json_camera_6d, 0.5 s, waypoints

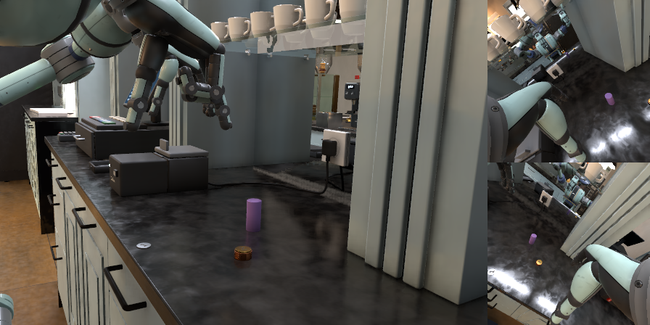R -70 -48 477, -3 98 17, 87 -6 50, 69, tips 15 -11 123, 15 102 125, 6 44 75, -10 40 66. L -116 -100 801, -3 98 18, -87 6 -49, 96, tips 15 12 123, 21 -106 124, 4 -106 125, -13 -107 122. Camera 262, 3 -98 -18
{"right": {"position": [-0.070, -0.048, 0.477], "rotation": [-0.500, -0.164, 0.851, 0.866, -0.059, 0.497], "gripper": 0.069, "thumb": [0.015, -0.011, 0.123], "index": [0.015, 0.102, 0.125], "middle": [0.006, 0.044, 0.075], "ring": [-0.010, 0.040, 0.066]}, "left": {"position": [-0.116, -0.100, 0.801], "rotation": [0.494, 0.171, -0.853, -0.869, 0.062, -0.491], "gripper": 0.096, "thumb": [0.015, 0.012, 0.123], "index": [0.021, -0.106, 0.124], "middle": [0.004, -0.106, 0.125], "ring": [-0.013, -0.107, 0.122]}}

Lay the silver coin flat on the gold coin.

{"right": {"position": [-0.100, -0.018, 0.539], "rotation": [-0.629, -0.156, 0.762, 0.777, -0.081, 0.625], "gripper": 0.041, "thumb": [0.015, 0.009, 0.115], "index": [0.015, 0.082, 0.114], "middle": [0.006, 0.044, 0.075], "ring": [-0.010, 0.040, 0.066]}, "left": {"position": [-0.116, -0.100, 0.801], "rotation": [0.494, 0.171, -0.852, -0.869, 0.063, -0.491], "gripper": 0.096, "thumb": [0.015, 0.012, 0.123], "index": [0.021, -0.106, 0.124], "middle": [0.004, -0.106, 0.125], "ring": [-0.013, -0.107, 0.122]}}
